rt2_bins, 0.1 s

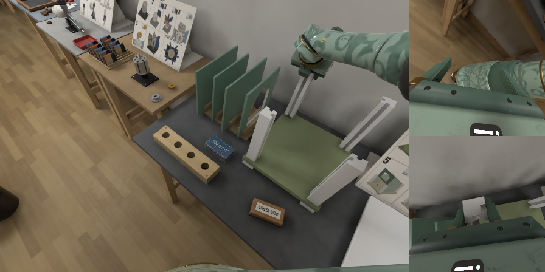R 699 -399 1052, 46 -46 -76, -70 -71 0, 36. L 110 351 746, 54 -57 -62, -41 -82 40, 110. Base. Head -2 52. Camera 110 -3 1475, 61 -3 -79, -4 -100 0

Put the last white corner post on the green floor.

0 128 128 125 128 128 128 196 128 128 128 128 128 128 0 128 128 128 128 128
